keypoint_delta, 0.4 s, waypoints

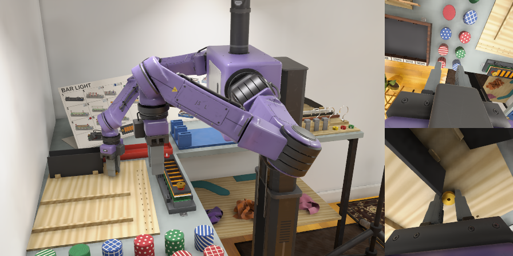R -308 693 1357, 0 100 0, 32 0 95, 27. L -88 407 826, 0 100 0, -24 0 97, 32. Base. Camera 1540, 0 36 93, 100 1 0

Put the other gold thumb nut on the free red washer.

R573440504519499525483499476 L500500500 B500500500
